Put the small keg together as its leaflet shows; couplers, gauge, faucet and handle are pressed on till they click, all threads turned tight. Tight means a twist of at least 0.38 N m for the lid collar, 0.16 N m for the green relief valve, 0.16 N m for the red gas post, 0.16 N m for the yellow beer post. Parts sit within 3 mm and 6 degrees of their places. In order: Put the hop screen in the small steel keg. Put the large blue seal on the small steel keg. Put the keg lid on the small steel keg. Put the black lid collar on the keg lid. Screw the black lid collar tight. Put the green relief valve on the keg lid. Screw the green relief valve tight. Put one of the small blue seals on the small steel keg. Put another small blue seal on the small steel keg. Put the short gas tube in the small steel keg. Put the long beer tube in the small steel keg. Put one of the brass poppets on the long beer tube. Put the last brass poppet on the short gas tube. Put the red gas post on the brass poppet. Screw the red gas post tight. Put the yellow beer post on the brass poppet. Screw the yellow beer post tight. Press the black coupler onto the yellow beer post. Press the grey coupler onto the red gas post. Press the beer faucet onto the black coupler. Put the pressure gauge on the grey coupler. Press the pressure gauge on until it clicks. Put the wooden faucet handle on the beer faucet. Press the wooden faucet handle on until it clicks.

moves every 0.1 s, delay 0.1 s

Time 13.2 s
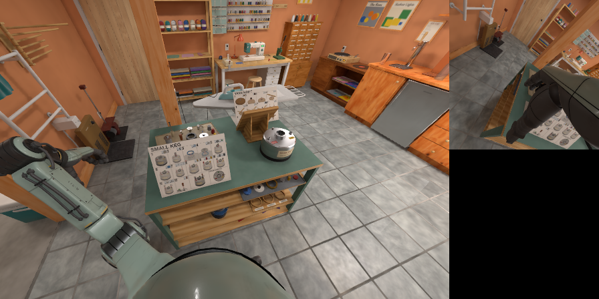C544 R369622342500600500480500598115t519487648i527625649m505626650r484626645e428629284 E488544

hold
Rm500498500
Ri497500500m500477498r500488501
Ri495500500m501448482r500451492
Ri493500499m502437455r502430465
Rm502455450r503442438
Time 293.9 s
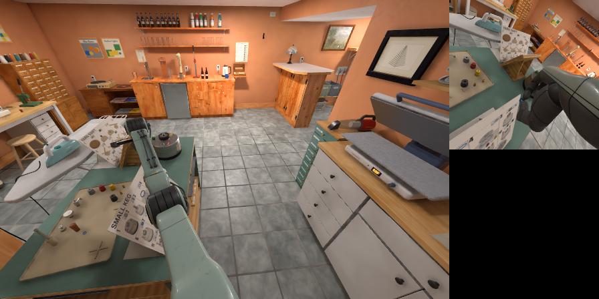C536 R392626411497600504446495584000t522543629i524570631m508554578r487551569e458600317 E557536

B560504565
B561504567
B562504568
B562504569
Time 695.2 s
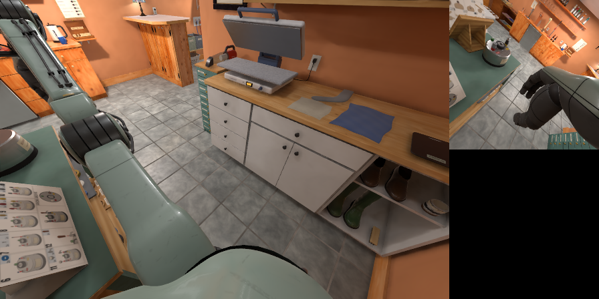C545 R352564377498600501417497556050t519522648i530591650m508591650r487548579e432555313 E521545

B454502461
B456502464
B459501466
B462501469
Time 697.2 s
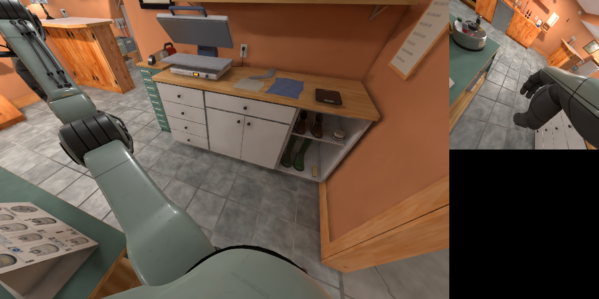C545 R352564376498600501417497556050t519522648i530591650m508591650r487548579e432555313 E521545

hold
hold
hold
hold
B495500505
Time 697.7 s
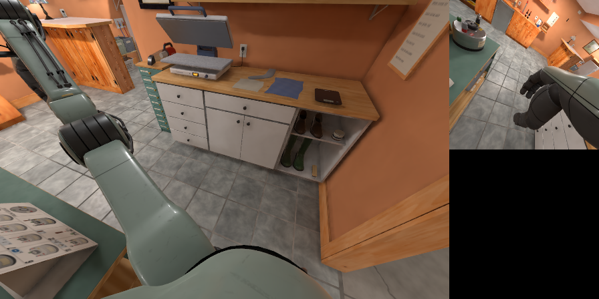C545 R352564376498600501417497556050t519522648i530591650m508591650r487548579e432555313 E521545

B485500515
B473499529
R496498494 B463498541
B455498548
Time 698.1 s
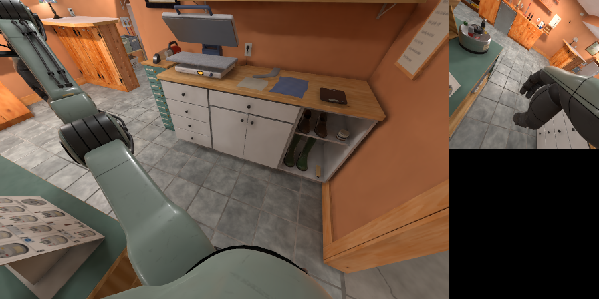C545 R352565376497600501417497556050t519522648i530591650m508591650r487548579e432555312 E521545

R499499497 B449497552
B445497556
R500499498 B445497556
B446497554
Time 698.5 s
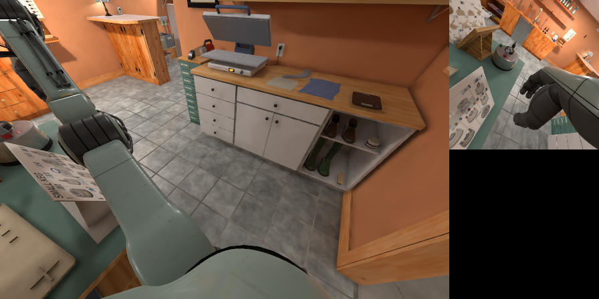C545 R351564376498600501417498556050t519522648i530591650m508591650r487548579e432555312 E521545

B450497551
B457498543
R503500502 B465498534
B475499524
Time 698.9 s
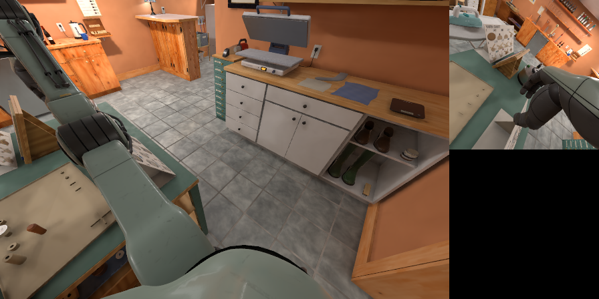C545 R351564376498600502417498556050t519522648i530591650m508591650r487548579e433555313 E521545

R502501503 B486499513
R503500504
hold
hold
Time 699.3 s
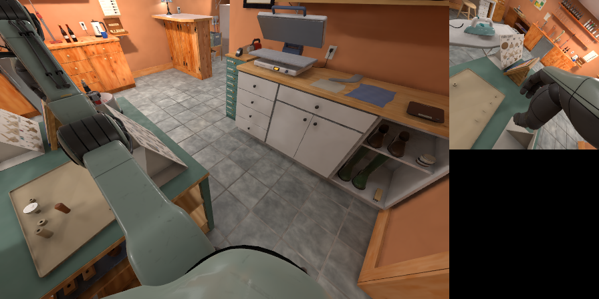C545 R352564376498600502417497556050t519522648i530591650m508591650r487548579e433555313 E521545

hold
hold
R500500500 B500500500 E506498
E526493
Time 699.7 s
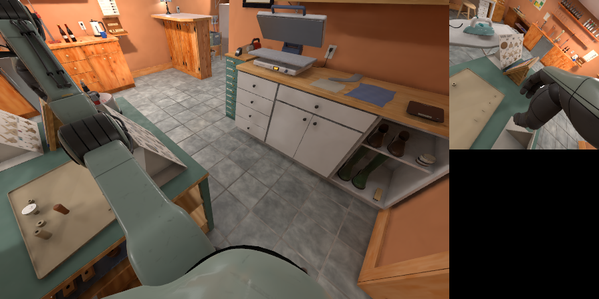C545 R352564376498600501417497556050t519522648i530591650m508591650r487548579e433555313 E521545

E557485
R500499499 E591476
E618469
E633465
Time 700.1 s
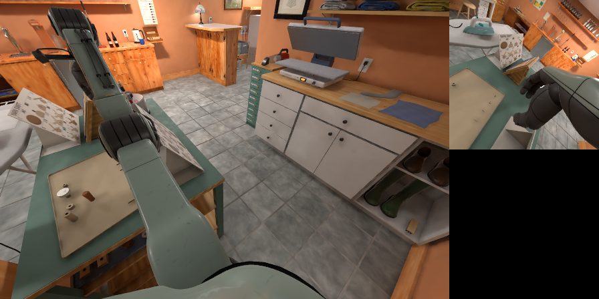C542 R385565403498600502430497571050t519522648i530591650m508591650r487548579e451556324 E533542

E634464
E621468
E596475
E560484
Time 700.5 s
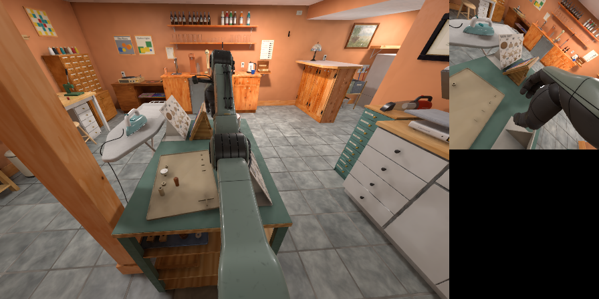C533 R498569437499600503480497598050t519522648i530591650m508591650r487548579e510559335 E566533

hold
hold
hold
hold
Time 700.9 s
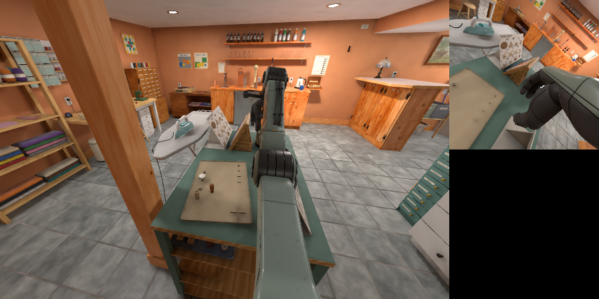C530 R541570432500600503501497600050t519522648i530591650m508591650r487548579e532561330 E578530

hold
hold
R489510502
R477520504
R468528505
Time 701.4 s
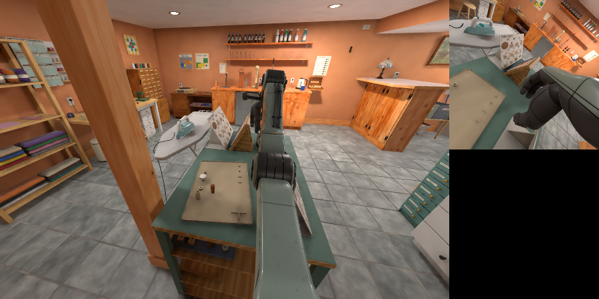C530 R538573433500600503501497600050t519522648i530591650m508591650r487548579e531563331 E578530

R463531506
R463533505
R463532505500501500500
R462532505
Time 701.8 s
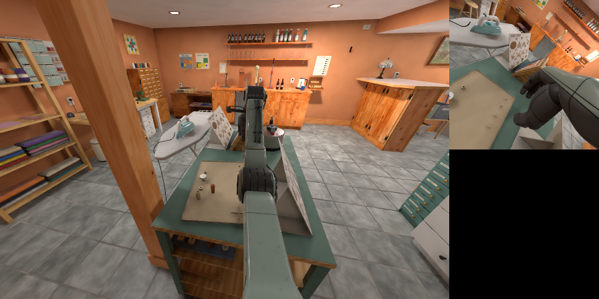C530 R522587435500600503501497600050t519522648i530591650m508591650r487548579e522576332 E578530

R462533504500501500500
R463534503
R463533502500501500500
R463533501
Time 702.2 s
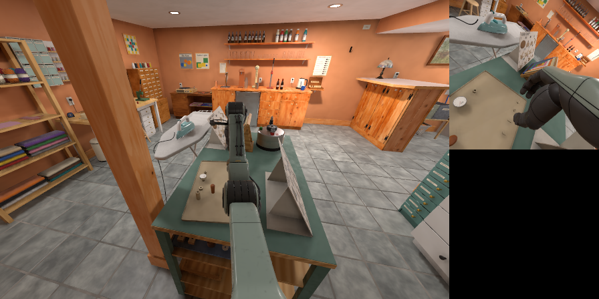C530 R505602437500600503503497600050t519522648i530591650m508591650r487548579e512587331 E578530

R463534501
R464535500500501500500
R464534499
R464534498
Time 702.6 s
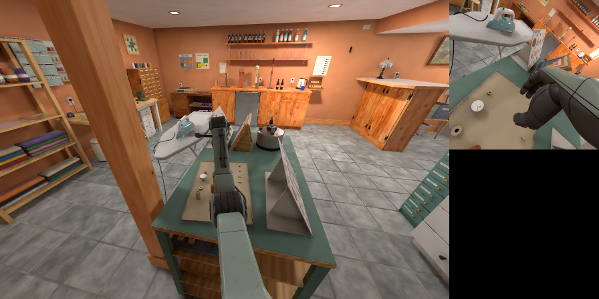C530 R489617437500600502505498600050t519522648i530591650m508591650r487548579e502596329 E578530

R465536497500501500500
R467537497
R470536498
R476532498500501500500
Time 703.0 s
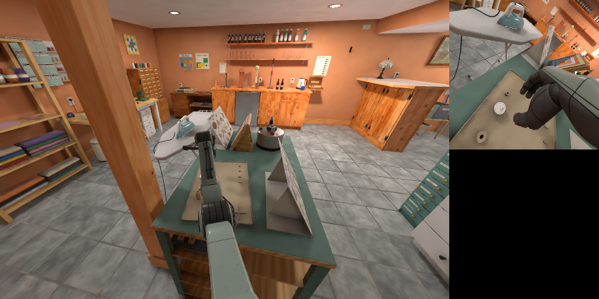C530 R474633436500600502506498600050t519522648i530591650m508591650r487548579e494604325 E578530

R483527498
R490521499
R495516499
R499508500
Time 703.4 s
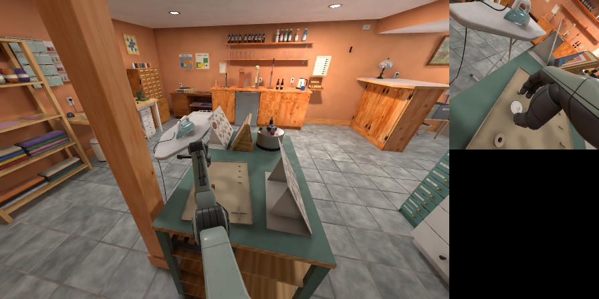C530 R467645436501600502506498600050t519522648i530591650m508591650r487548579e490607323 E578530

hold
hold
hold
hold
hold
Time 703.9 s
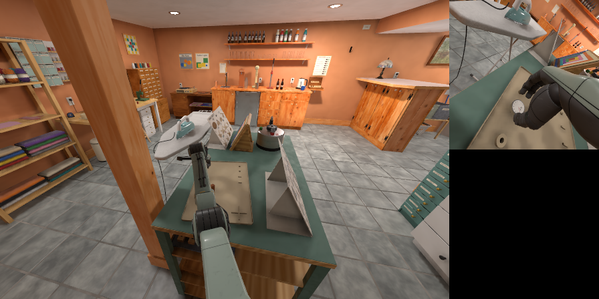C530 R467646436500600502506498600050t519522648i530591650m508591650r487548579e490608323 E578530

hold
R501505500
R502510500
R502512500501500500500
R500512500
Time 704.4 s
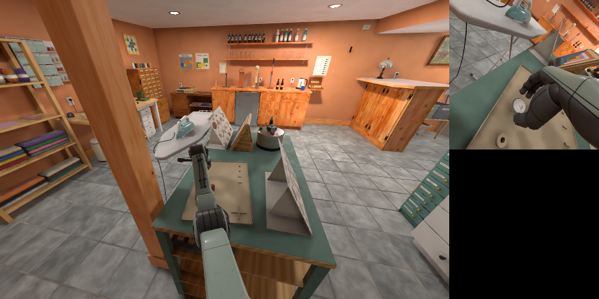C530 R467649436500600502506498600050t519522648i530591650m508591650r487548579e490609323 E578530

R500510500
R500507500
hold
hold
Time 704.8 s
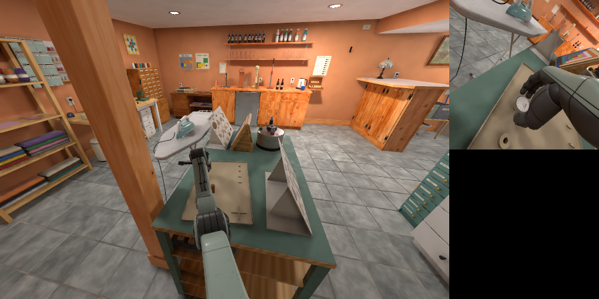C530 R467653436500600503506497600050t519522648i530591650m508591650r487548579e490611322 E578530

hold
hold
hold
R499500500
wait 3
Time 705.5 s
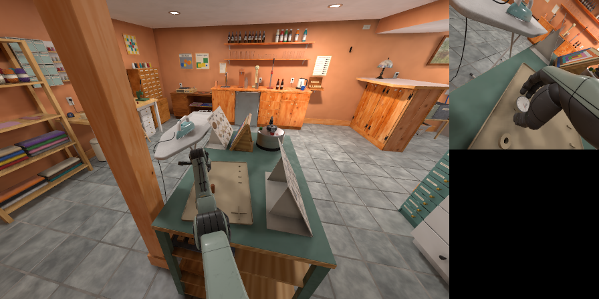C530 R467653436500600503506497600050t519522648i530591650m508591650r487548579e490611322 E578530

Rt500505500i500497500m500497500
Rt500506500i500495500m500496500
Rm500496500
Rt500504500i500495500m500496500
Rt500499500i500496500m500496500
